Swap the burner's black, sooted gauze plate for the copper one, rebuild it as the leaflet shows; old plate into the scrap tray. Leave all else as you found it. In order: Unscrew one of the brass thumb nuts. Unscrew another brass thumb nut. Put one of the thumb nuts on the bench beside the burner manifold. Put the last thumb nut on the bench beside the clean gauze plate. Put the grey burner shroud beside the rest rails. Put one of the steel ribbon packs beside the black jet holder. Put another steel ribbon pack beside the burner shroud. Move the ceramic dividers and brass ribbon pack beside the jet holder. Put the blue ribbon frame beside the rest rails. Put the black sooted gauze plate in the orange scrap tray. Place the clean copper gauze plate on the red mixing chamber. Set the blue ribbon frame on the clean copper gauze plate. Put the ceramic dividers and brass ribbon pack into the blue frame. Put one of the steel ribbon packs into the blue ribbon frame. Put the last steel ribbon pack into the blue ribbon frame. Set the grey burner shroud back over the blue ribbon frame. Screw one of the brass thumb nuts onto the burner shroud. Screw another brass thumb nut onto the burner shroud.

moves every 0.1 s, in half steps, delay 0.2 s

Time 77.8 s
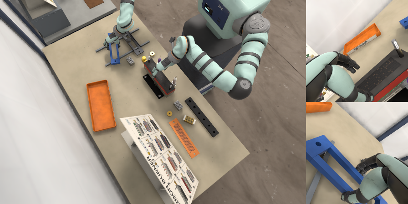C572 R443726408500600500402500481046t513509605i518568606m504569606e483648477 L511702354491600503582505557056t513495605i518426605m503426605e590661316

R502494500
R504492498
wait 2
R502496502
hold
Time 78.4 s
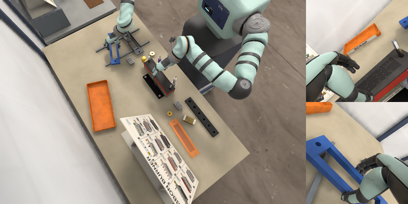C572 R443726407500600500402500481046t513509605i518568606m504569606e483647477 L511702354491600503582505557056t513495605i518426605m503426605e590661316

R502500502
R502510502
R502514500
R502510500
R502506502t500510499i500494499m500496499
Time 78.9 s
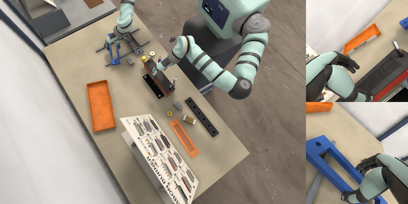C572 R443728408500600500402500481046t513509605i518568606m504569606e483649476 L511702354491600503582505557056t513495605i518426605m503426605e590661316

Rt499500500i500499500m500499500
Rt500499500i500501500m500501500
Rt500499500i500502500m500502500
Rt500499500i500502500m500502500
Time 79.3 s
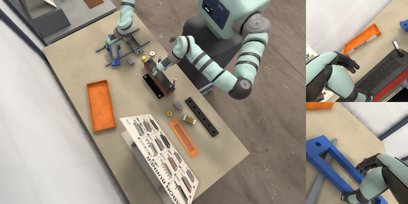C572 R443730407500600500402500481049t513508605i518569605m504569606e483650476 L511702354491600503582505557056t513495605i518426605m503426605e590661316

Rt500498500i500503500m500503500
Rt500492500i500508500m500508500
Rt500493500
hold
Rt500499500
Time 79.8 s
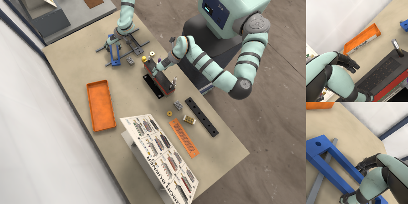C572 R443730408500600500402500481063t513501605i518577606m504577606e483650476 L511702354491600503582505557056t513495605i518426605m503426605e590662316

R502490502
R502476502
R502460500
R502448502
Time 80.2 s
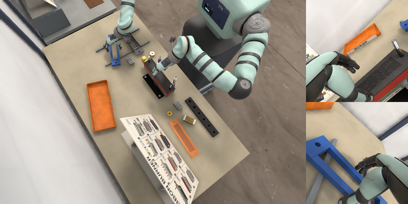C572 R443728408500600500402500481066t513500605i518578605m504578606e483649477 L511702354491600503582505557056t513495605i518426605m503426605e590662316

R502454502
R502476500
R502492502
hold
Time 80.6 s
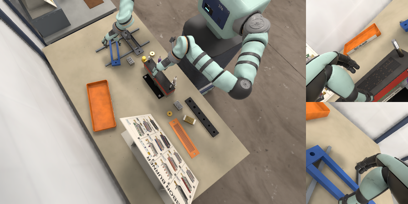C572 R443720407500600500402500481066t513500605i518579605m504579606e484644478 L511702354491600503582505557056t513495605i518426605m503426605e590661316

hold
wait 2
Rt500499500i499502500m500495499
Rt500496500i498505500m500480493
Rt500492499i496508499m501463475
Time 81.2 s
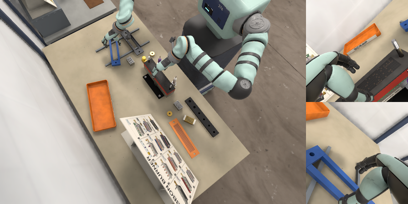C572 R443720408500600500402500481066t513500605i518579605m504577605e484644478 L511702354491600503582505557056t513495605i518426605m503426605e590662316

Rt500491498i496508498m501466462
Rm502480466
Rm501494481
hold
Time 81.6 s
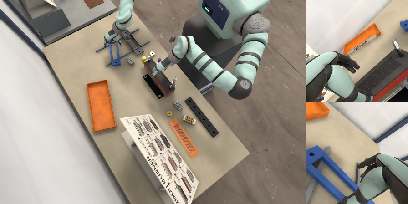C572 R443720408500600500402500481059t513491603i514588604m505538569e484644478 L511702354491600503582505557056t513495605i518426605m503426605e590662316

Rt500499500
hold
R504496500498500500500t500505501i500495501
R524484488492494496500t500510499i499488497
R550470475486488494500t500514494i500484490
R570462463484484492500t500511491i500493494
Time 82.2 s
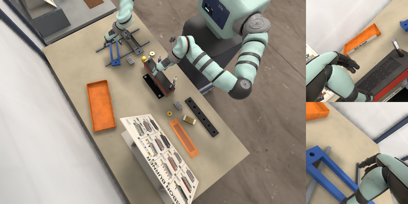C572 R444719407500600499402500481056t513492604i513586604m505536563e484643479 L511702354491600503582505557056t513495605i518426605m503426605e590662316

R580462457482482492500t500505494i500497494
R587464453482480492500t500504496i500499499
R587466453482480490500t500511500i501487497m500500498
R585468453480482490500t500502498i500499499m500500499
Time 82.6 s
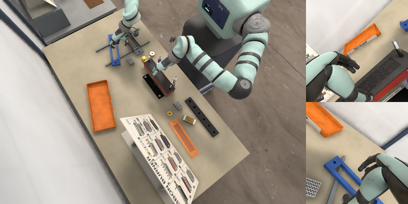C572 R459712398507599487405502469037t513505596i513573596m505536563e484640481 L511702354491600503582505557056t513495605i518426605m503426605e590662316

R587468453480482490500t500508499i501492499m500500499
R587470453482480490500t499495499i499505499m500500501
R587472455482480490500t499500500i500499499m500500501
R574480461480482490500t500507499i500493497m500500498
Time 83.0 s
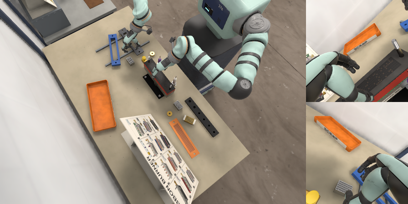C572 R478705387516595475411503455026t513512595i514566595m505536562e485640479 L511702354491600503582505557056t513495605i518426605m503426605e590662316

R560488469482482490500t500497498i500504499m500501500
R536492482488488494500m500500501
R514496494
hold
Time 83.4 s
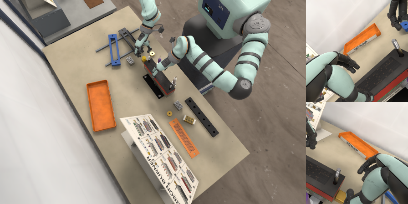C572 R493702379526590466418502443027t513512594i513567593m505537561e484643477 L511702354491600503582505557056t513495605i518426605m503426605e590662316

Rt500499500
hold
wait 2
R500498504
hold
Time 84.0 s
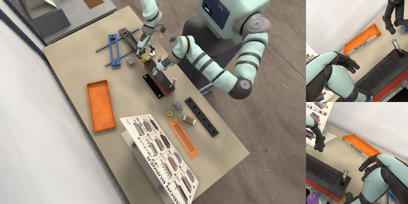C572 R494702378527590465418502443034t513507593i513572593m505536563e484643477 L511702354491600503582505557056t513495605i518426605m503426605e590662316

hold
hold
R510512490498500502500 L502508500t500501500i500499500m500499500
R518526480496500504500 L502518500
R518530482 L502520500
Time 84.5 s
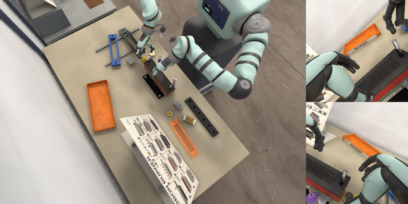C572 R494702378526590465418502443034t513507593i513572593m505536563e484644476 L511702354491600503582505557056t513495605i518426605m503426605e590662316

R512524488 L502518500
R508516494 L502514502
R506512498 L502508502
R504508500 L502504502
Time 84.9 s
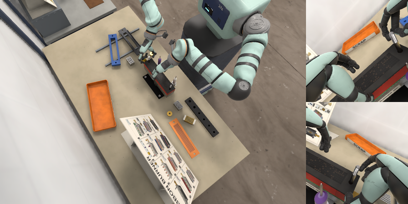C572 R497709374525590464418500443034t513507593i513572593m505536563e484648472 L511707354491600503582505557058t513495605i518426605m503425605e590665316

R502504502
R500502502
hold
hold
